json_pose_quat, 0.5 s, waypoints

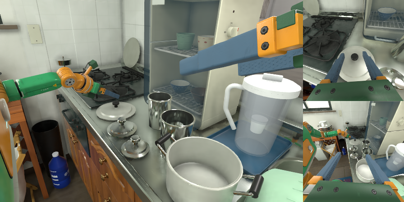R 356 -133 1210, 17 90 -41, 97 -23 -10, 80. L 466 443 946, 78 29 -55, 35 -94 0, 58. Camera 159 -257 1265, 55 72 -42, 80 -59 2
{"right": {"position": [0.356, -0.133, 1.210], "rotation": [0.371, -0.675, -0.497, -0.400], "gripper": 0.080}, "left": {"position": [0.466, 0.443, 0.946], "rotation": [0.082, -0.866, -0.157, -0.467], "gripper": 0.058}}

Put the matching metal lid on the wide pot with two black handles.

{"right": {"rotation": [0.371, -0.675, -0.497, -0.401]}, "left": {"position": [0.493, 0.453, 0.898], "rotation": [0.082, -0.866, -0.157, -0.468]}}
